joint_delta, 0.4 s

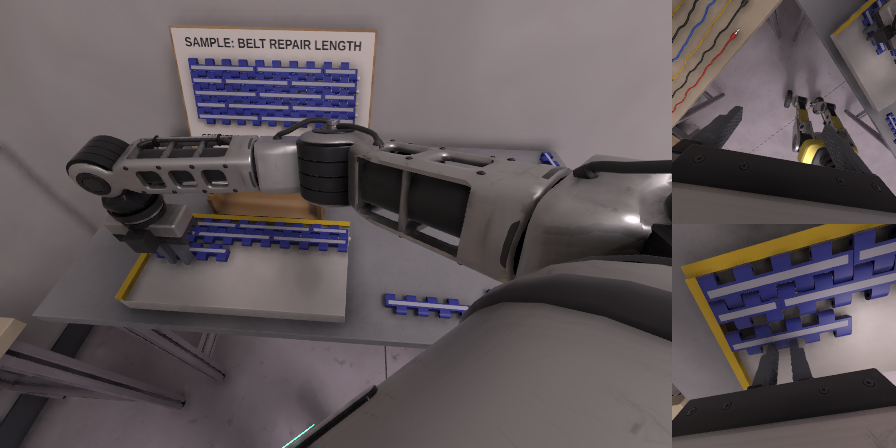R joints 70 -5 -79 55 67 -89 94, 491 61 49, -1 0 -100, -58 -81 0, 17. L joints -4 112 42 123 -50 105 -132, 270 300 371, 0 0 -100, 0 -100 0, 110. Torso joints 466. Base. Head -32 51. Camera 105 -40 484, 54 -33 -78, -53 -85 0

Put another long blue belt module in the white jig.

R504500505474501506474483 B500500500 E501500
